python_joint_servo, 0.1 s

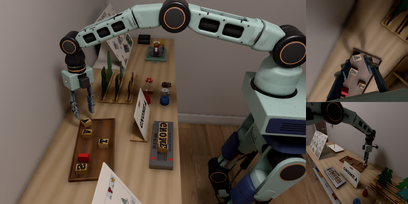R joints 3 73 3 42 -2 67 42, 713 -21 877, -2 1 -100, -68 -74 1, 50. Torso joints 419. Base. Camera 406 771 1489, 4 -82 -57, -100 -6 3
arm.servo_j([0.050, 1.268, 0.048, 0.725, -0.043, 1.166, 0.724])
arm.gripper.move(0.050)
torso.move(0.419)
base.move(0.000, 0.000, 0.000)

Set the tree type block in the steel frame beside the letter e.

arm.servo_j([0.049, 1.268, 0.045, 0.735, -0.044, 1.148, 0.728])
